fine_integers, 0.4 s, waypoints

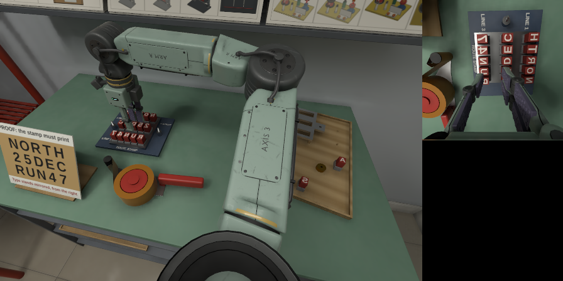R 621 354 903, 1 9 -100, 100 0 0, 34. Base. Head 12 49. Camera 232 16 1335, 64 14 -76, 21 -98 0
62107,35361,90283,-21809,-21738,-1045,3400,0,0,0,2100,8634

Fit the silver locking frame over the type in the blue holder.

66303,20234,90178,-21392,-20163,-2956,3400,-4,4,1,2104,8626
